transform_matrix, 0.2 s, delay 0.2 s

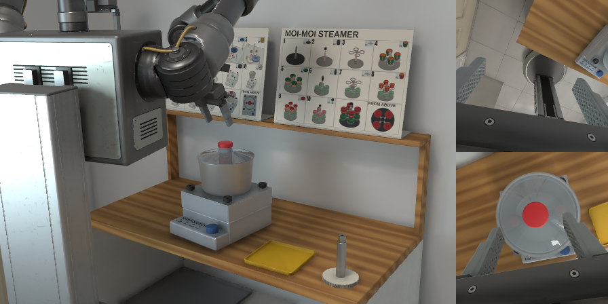R 497 -140 351, 42 -16 -89, -35 -94 0, 75. L 559 297 590, 0 0 -100, 0 -100 0, 110. Camera -965 -808 703, 88 39 -27, 39 -92 -3
right matrix: 0.839 -0.347 0.418 0.497 -0.310 -0.938 -0.156 -0.140 0.447 0.002 -0.895 0.351; gripper: 0.075
left matrix: 1.000 0.000 0.000 0.559 0.000 -1.000 0.000 0.297 0.000 0.000 -1.000 0.590; gripper: 0.110

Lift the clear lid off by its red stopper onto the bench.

right matrix: 0.645 -0.667 0.373 0.515 -0.578 -0.745 -0.334 -0.150 0.501 -0.001 -0.866 0.329
left matrix: 1.000 0.001 0.000 0.559 0.001 -1.000 0.000 0.297 0.000 0.000 -1.000 0.590
